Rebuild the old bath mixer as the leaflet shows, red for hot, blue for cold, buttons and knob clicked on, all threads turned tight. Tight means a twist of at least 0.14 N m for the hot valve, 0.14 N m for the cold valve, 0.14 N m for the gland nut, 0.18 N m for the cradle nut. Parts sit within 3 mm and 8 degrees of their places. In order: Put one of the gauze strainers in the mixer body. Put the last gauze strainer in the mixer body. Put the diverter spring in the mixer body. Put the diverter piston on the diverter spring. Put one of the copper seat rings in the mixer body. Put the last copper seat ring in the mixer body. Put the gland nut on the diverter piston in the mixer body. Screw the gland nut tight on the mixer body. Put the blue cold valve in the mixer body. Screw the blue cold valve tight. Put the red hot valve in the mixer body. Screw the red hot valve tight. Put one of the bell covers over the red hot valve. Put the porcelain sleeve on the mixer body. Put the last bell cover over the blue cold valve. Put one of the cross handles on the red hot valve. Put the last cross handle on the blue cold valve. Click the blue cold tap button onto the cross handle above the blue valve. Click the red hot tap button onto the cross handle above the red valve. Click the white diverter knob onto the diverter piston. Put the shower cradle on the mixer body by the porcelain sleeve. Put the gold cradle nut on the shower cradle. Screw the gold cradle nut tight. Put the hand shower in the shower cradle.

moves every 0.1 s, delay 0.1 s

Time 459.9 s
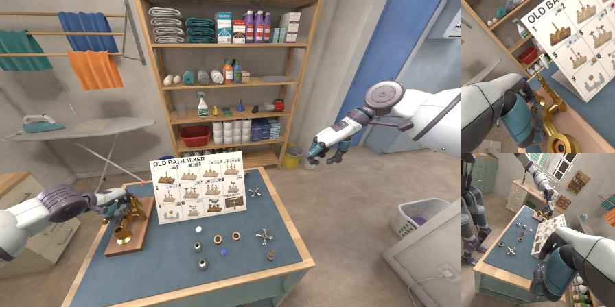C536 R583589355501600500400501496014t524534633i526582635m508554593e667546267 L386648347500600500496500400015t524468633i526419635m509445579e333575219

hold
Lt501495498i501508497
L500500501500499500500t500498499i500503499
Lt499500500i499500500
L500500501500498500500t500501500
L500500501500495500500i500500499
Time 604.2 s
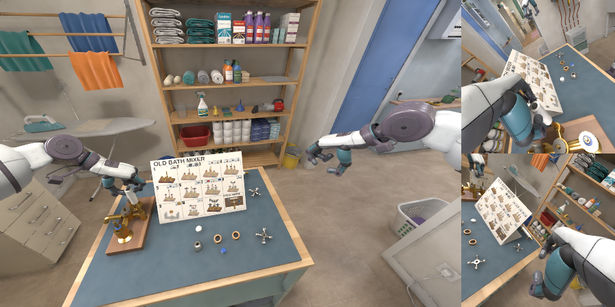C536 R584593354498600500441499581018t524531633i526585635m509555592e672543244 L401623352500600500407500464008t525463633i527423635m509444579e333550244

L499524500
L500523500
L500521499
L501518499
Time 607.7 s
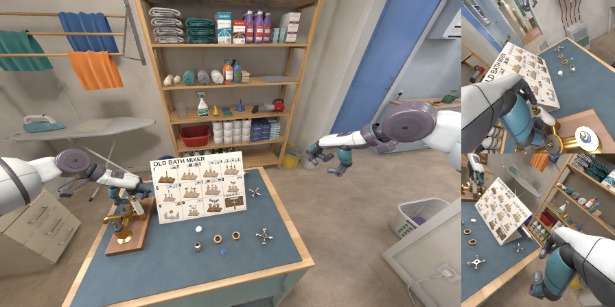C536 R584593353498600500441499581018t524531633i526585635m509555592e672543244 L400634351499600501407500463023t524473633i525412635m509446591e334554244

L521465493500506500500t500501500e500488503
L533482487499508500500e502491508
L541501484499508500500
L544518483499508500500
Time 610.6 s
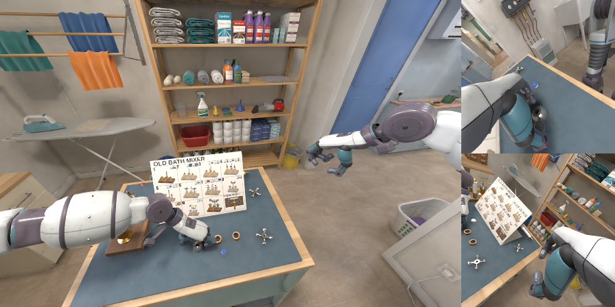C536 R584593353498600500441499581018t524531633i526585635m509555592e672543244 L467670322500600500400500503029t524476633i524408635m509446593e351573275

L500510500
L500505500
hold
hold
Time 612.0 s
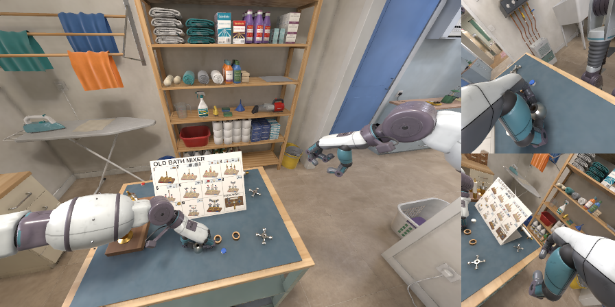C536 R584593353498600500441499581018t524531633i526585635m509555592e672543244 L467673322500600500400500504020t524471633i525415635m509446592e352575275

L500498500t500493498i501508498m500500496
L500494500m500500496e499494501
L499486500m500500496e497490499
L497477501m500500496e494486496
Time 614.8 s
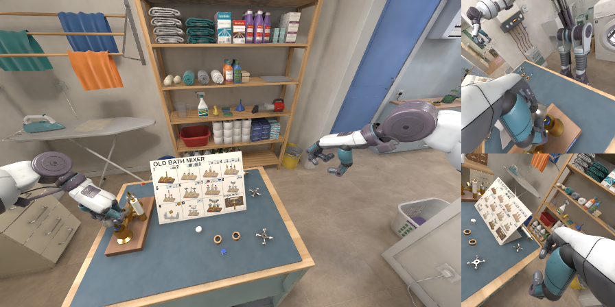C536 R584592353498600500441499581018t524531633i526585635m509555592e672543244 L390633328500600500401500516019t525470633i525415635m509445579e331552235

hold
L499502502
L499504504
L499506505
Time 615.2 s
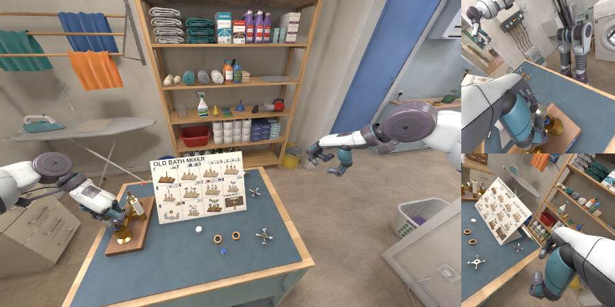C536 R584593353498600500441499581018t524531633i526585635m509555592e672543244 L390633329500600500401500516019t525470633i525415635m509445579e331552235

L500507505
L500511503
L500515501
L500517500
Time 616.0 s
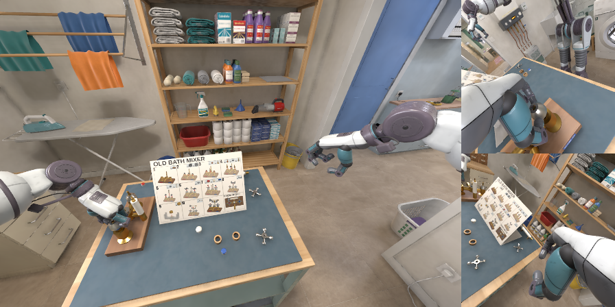C536 R584593353498600500441499581018t524531633i526585635m509555592e672543244 L390643330500600500401500516019t525470633i525415635m509445579e332556239

L500503500
hold
hold
hold
L499507500
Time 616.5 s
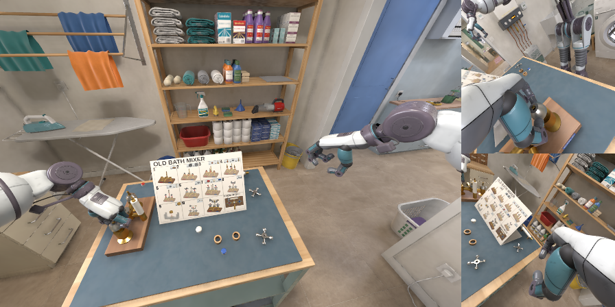C536 R584593353498600500441499581018t524531633i526585635m509555592e672543244 L390644330500600500401500516019t525470633i525415635m509445579e332556239

L499513500
L500515499
L500510500
L500505500
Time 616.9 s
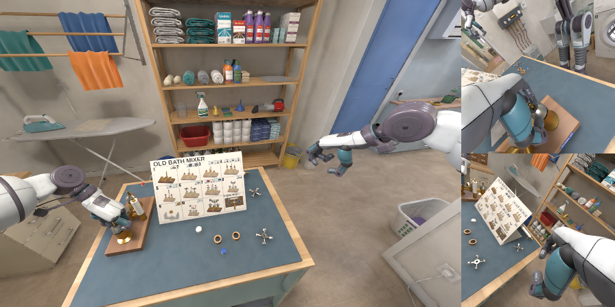C536 R584593353498600500441499581018t524531633i526585635m509555592e672543244 L390648330500600500401500516019t525469633i525415635m509445579e333558240

hold
hold
Lt500495499i501506498e500496500
L500500500500499500500t500498499i500502499
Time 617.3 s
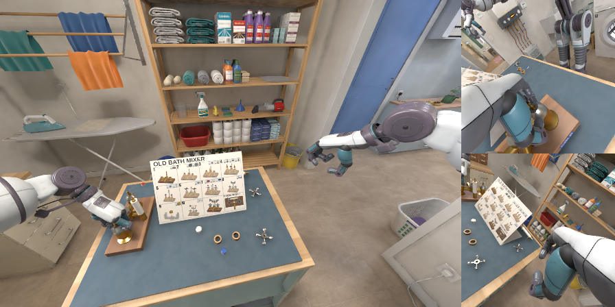C536 R584593353498600500441499581018t524531633i526585635m509555592e672543244 L390649330500600500401500516019t525469633i525415635m509445579e333558240

L500500501500498500500t500501500i500499500
L500501499500498500500
Lt500502500
Li500499500
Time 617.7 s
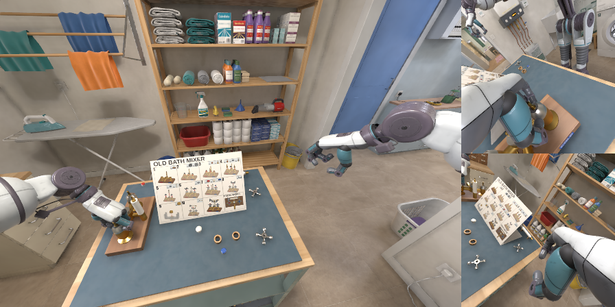C536 R584593353498600500441499581018t524531633i526585635m509555592e672543244 L390649331500600500401500514021t524471633i525413635m509445579e333557240

Lt500504500i499497500
Lt500506501i499494500m500501504
Lt500504500i499496500m500501508
R499501500500499500500t500501500i500499500 L500498500500499500500t500501500i500498500m500502509
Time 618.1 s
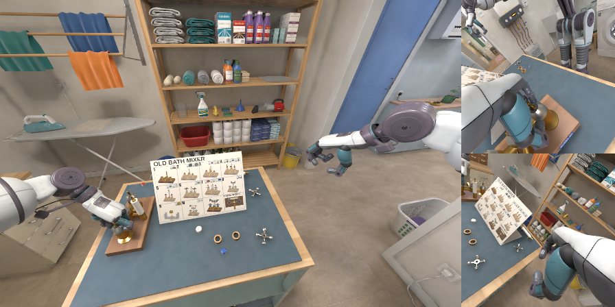C536 R584593353498600500441499581018t524531633i526585635m509555592e672543244 L390649331500600500401500514028t524476634i525409635m509445581e333557240

R495505498500496499500i500498499 L500489500500498500500m500500508
R489511495500492498500t500505498i500495498m500499497 L500478500500497500500m500500506
R483517492500488498500t500500499i500499500m500500501 L500466501500495500500m500499504
R479522490500484500500t500503499i500497499m500500499 L499457500500494500500
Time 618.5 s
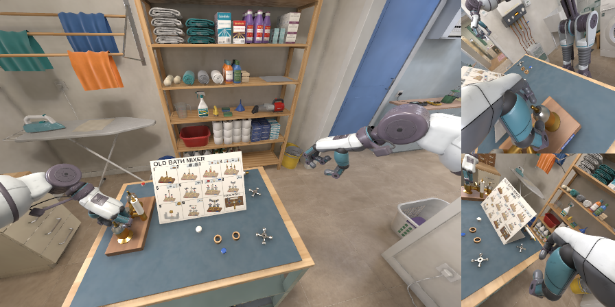C536 R581596352500600500435500576014t524534632i526582634m509554591e672543245 L390644331499600500401499511028t524475634i525408635m509446591e332556238

R476525489500482500500t500498501i500502501m500500502 L497450498500492500500m500500501e495484481
R475528488500481500500t500499501 L495448495500490500500m500500501e495483477
R474528488500480500500 L491448491500488500500e495485471
R474527488500480501500 L486448488500486500500e496488466
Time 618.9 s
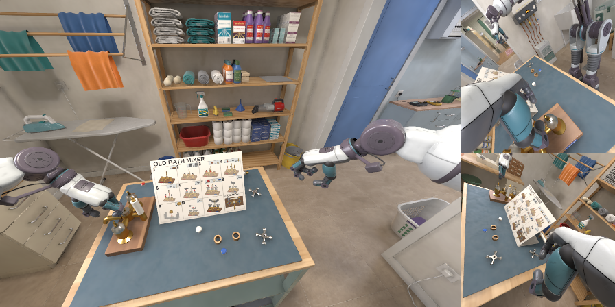C536 R571606347501600500418501557015t524533633i526583635m509554593e671544251 L389623329499600501400499498028t524475634i525408635m509446592e330550230

R473528487500480501500 L483450485499484499500
R473527487500480500500 L482452484500484499500
R473529487499479500500 L483457484500485500500
R473527489499479500500 L484461486500487500500
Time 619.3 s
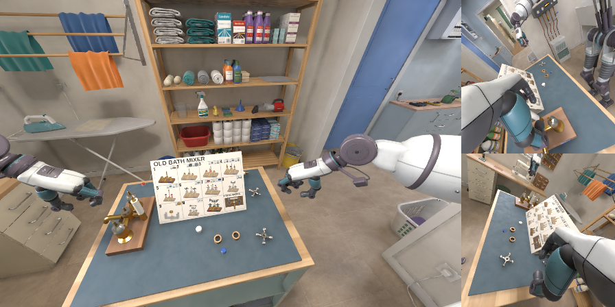C536 R562616343500600500406500534016t524533633i526583635m509554593e668547261 L383606324500600501402500479028t524475634i525408635m509446593e329546216

R473528489499480500500 L487469490499490500500
R473528488500480500500 L491477493499492500500
R474529488500480500500 L494485495500495500500
R474529489500480501500 L497491497500497500500
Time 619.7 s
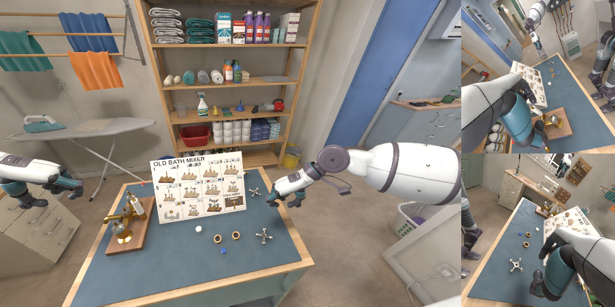C536 R549629338501600500400501502016t524533633i526583635m509554593e664552273 L377591319499600500407499463028t524475634i525408635m509446593e329545205

R475531489500480501500e483514533
R477534489500480500500
R481540492500480500500
R484544493500481500500
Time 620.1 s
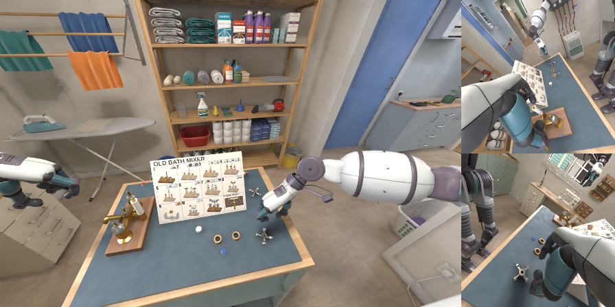C536 R540642333500600500403500474016t524533633i526584635m509554593e658558286 L377590318499600500408499462028t524475634i525408635m509446593e329544204

R490548495500483500500
R495545497500486500500
R499538499500489500500e486515515
R500528500500492500500
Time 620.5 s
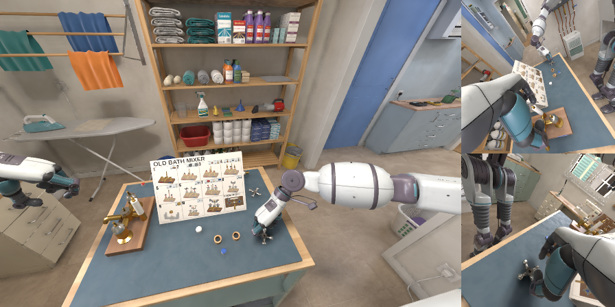C536 R536661332500600500412500453016t524533633i526584635m509554593e650568296 L377590318499600500408499462028t524475634i525408635m509446593e329544203

R500518500500495500500
R500510499
R500504500
R500501500
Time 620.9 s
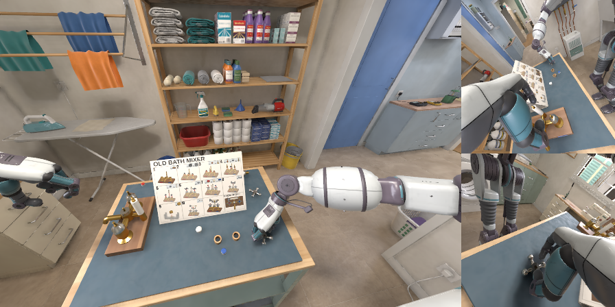C536 R536668331500600500415499447016t524533633i526584635m509554593e647571299 L377590318499600500408499462028t524475634i525408635m509446593e329544203

hold
hold
R500501500
R499505500500499500500
R499511500500498500500
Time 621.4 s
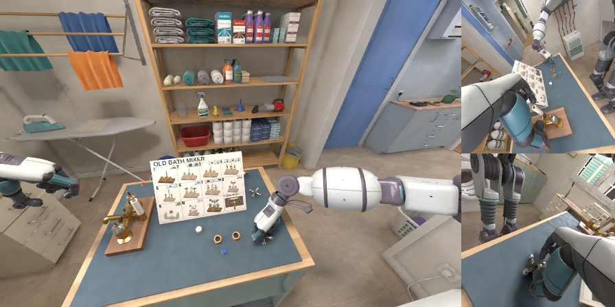C536 R536668332500600500415500447016t524533633i526584635m509554593e647571299 L377590318499600500408499462028t524475634i525408635m509446593e329544204

R499514500
R499513499
R500509499
R500506500
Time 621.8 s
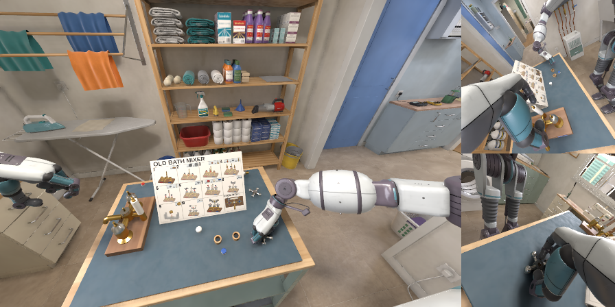C536 R536673331500600500416499446016t524533633i526584635m509554593e645574300 L377590318499600500408499462028t524475634i525408635m509446593e329544203

hold
Ri499500501
hold
hold
R501500501i500501501
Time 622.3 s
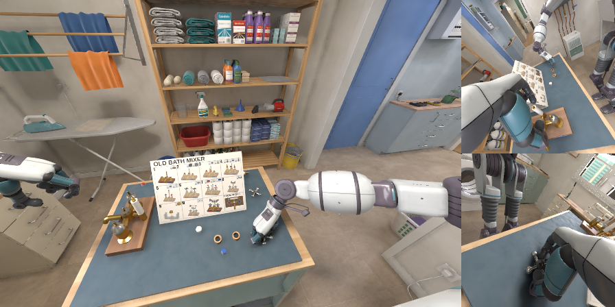C536 R536674332500600500416499446016t524533633i526583634m509554593e645574301 L377590318499600500408499462028t524475634i525408635m509446593e329544204

R501498501t500503499i500498500m500500499
Rt501507498i501495499m500499496
Rt501509497i501492497
Rm500500496
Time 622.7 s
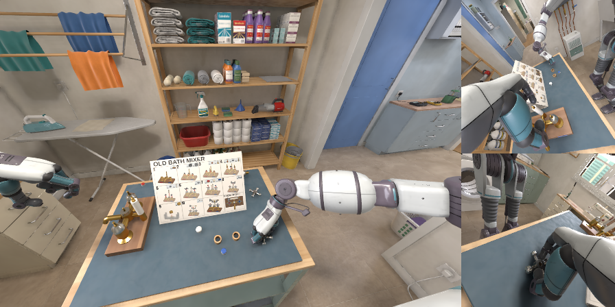C536 R536673332500600500416500446010t525537632i526580634m509554591e645574300 L377590318499600500408499462028t524475634i525408635m509446593e329544203

Rt500505499i501495499m500500496
Rm500500496
Rt500504499i501495499m500500496
Rt501506498i501494498m500500496
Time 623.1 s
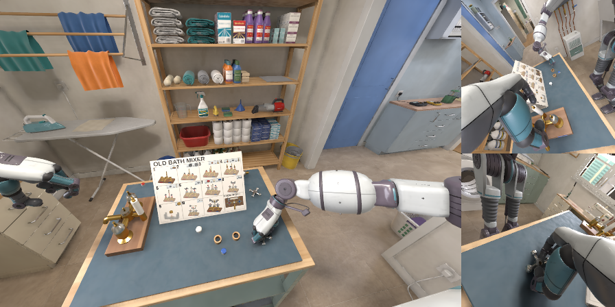C536 R536673332500600500416500446006t525540632i527578634m509554586e645574300 L377590318499600500408499462028t524475634i525408635m509446593e329544204

Rm500500496
Ri501493498m500500496
Rt500507498m500501497
hold
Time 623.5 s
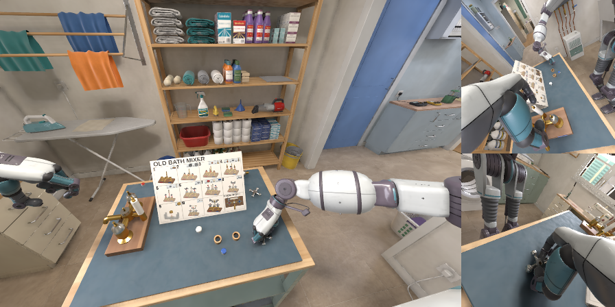C536 R536673332500600500416500446005t525540632i527577634m509554581e645574300 L377590318499600500408499462028t524475634i525408635m509446593e329544204

L497500504
Rm500501499 L493500513500499500500
L487500524500497500500
L481500534500495500500
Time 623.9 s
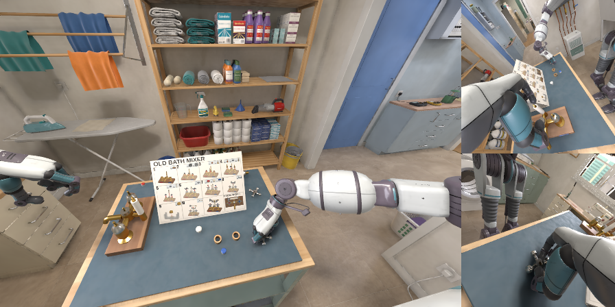C536 R536673332500600500416500446006t524540632i527577634m509555579e645574301 L375589322499600500408499461028t524475634i525408635m509446593e329544206

L477501541500494500500e500496531
L475501545500494500500e501495535
L474500547501494500500e502495537
L474500548501493501500
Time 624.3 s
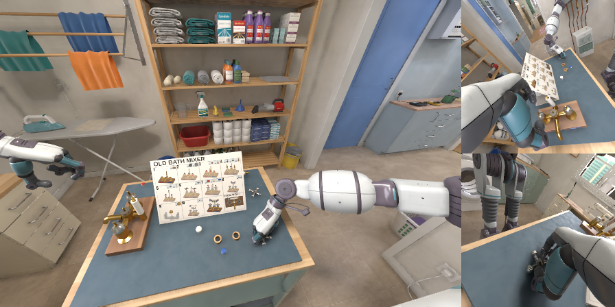C536 R536673332500600500416500446006t524540632i527577634m509556579e645574300 L367590336500600500411500455028t524475634i525408635m509446593e329543218

L473500548501493501500
L473499549501493501500
L474501546500494501500
L477501543500494501500e509496538
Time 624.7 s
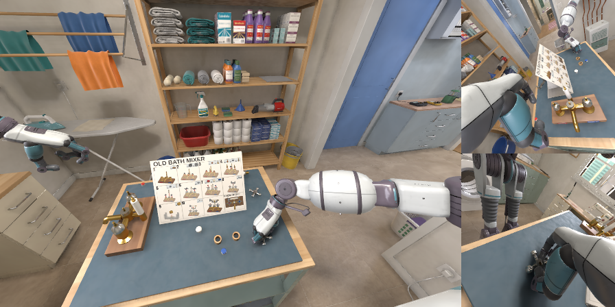C536 R536673331500600500416500446006t524540632i527577634m509556579e645574300 L355589357501600500416500446028t524475634i525408635m509446593e331543234

L480500536501495501500
L484499529501496502500
L489500520501497502500
L494500512501498501500
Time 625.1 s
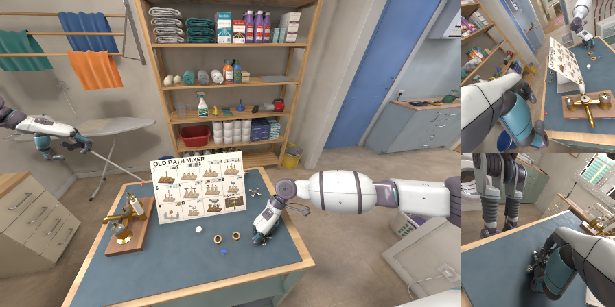C536 R536673331500600500416500446006t524540632i527577634m509556579e645574300 L347589371500600499420500440028t524475634i525408635m509446593e335542248

R500498499 L496500506
R500494499
R497486501
R493478502500501500500e500490503
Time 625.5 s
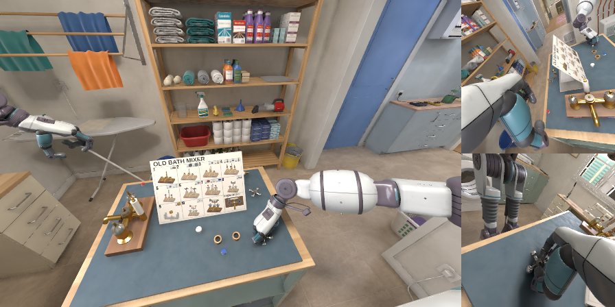C536 R536671331500600500416500446006t524540632i527577635m509556579e645574300 L346589373500600500420500439028t524475634i525408635m509446593e336542251

R482474504500504500500e495490508
R469473507500507499500e489494515
R457475509500509500500e482499522
R451477511500509500500t502507498e477501526
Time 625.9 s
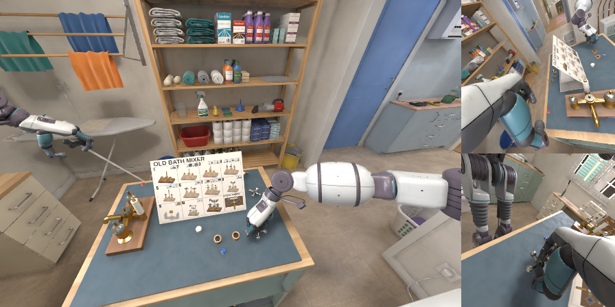C536 R527661334500600500412500452006t524540632i527577635m509556579e643571304 L346589374500600500420500439028t524475634i525408635m509446593e335542251

R449477512500510500500e474501527
R448477513500511501500e471500527
R448480511500511501500e470500528
R448481511500511501500e468499528
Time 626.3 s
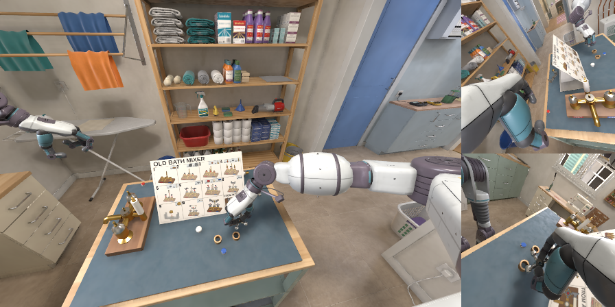C536 R506652339501600499406500465006t525540633i527578635m509556579e633571314 L346590374500600500420500439028t524475634i525408635m509446593e336542251

R447481511500511500500e466499527
R447481512501511501500e464497526
R447481512501511501500e462496525
R448482511500511501500e461496525
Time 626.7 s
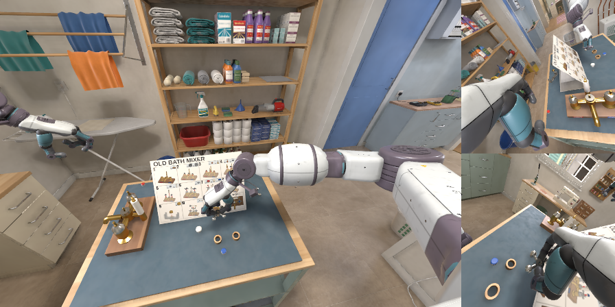C536 R485644344501600500402500480006t525540633i527578635m509556579e619570326 L346589374500600500420500439028t524475634i525408635m509446593e336542251

R447481512500511501500
R447481512501511500500
R447481512501511500500
R447480512501510501500e455493518
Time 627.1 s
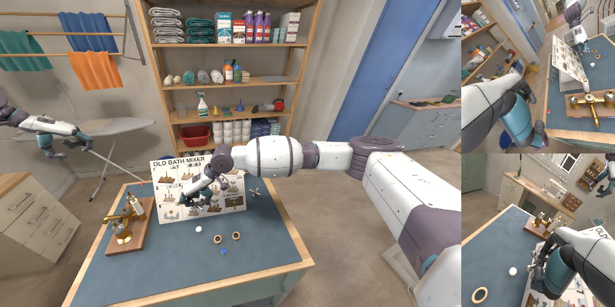C536 R463637348501600499400501495006t525540633i527578635m509556579e602568336 L346589373500600500420500439028t524475634i525408635m509446593e336542251

R448482512501511501500e454492516
R448482512501511500500e453492515
R447482511501511500500e452493513
R447482512501511501500e451493511
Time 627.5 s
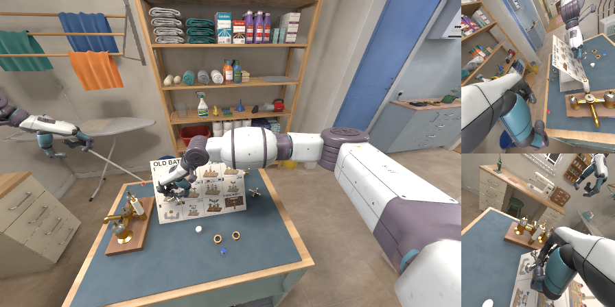C536 R442629354501600499401501510006t525540633i527578635m509556579e583565344 L346590374500600500420500439028t524475634i525408635m509446593e336542251

R447481512501511501500e450491509
R448481512501511500500e449491507
R447481512501511500500e448491505
R447483513501511500500e447491502
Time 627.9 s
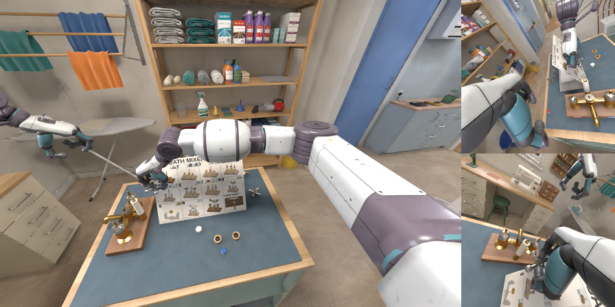C536 R421621359501600499403501525006t525540633i527578635m509556579e562562348 L346590374500600500420500439028t524475634i525408635m509446593e336542251

R446485513501511501500e446491500
R446487513502512500500e445492497
R446494512501513500500e444495493
R447503512501513500500e443500490
